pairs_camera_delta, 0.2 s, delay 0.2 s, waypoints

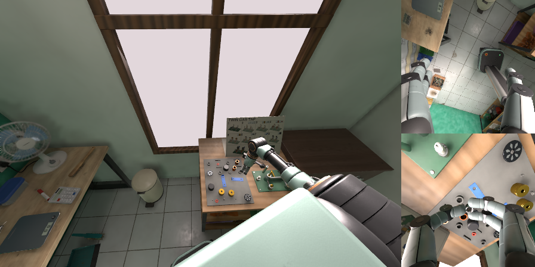R 280 231 842, -4 73 68, -60 52 -60, 2, tips 0 -12 129, 12 8 131, -12 7 131. L -554 218 262, 0 68 73, 90 -32 30, 126, tips 0 75 145, 12 -74 147, -12 -74 147. Base. Head -26 46. Camera 862, 0 -70 -72

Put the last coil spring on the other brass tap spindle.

R: position x=+106 y=-8 z=-26 rotation rx=+0.0 ry=+20.5 rz=+21.4 grip=-1 thumb thumb_x=+0 thumb_y=+2 thumb_z=-1 index index_x=+0 index_y=-2 index_z=-1 middle middle_x=+0 middle_y=-2 middle_z=-1 | L: position x=-1 y=+0 z=+0 rotation rx=+0.0 ry=-0.2 rz=+0.1 | base forward=+0 left=+0 turn_left=+0.0 | head pan=+0.6 tilt=+0.0
